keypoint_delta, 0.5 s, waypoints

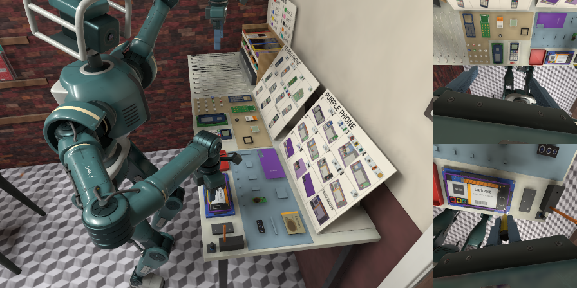R -33 679 550, 0 100 0, 48 0 -88, 13. L 3 375 1029, 0 100 0, -11 0 -99, 110. Base. Camera 776, -1 65 76, 100 2 0

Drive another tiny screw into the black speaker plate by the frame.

R499497502506499490494499512 L500500500 B500500500
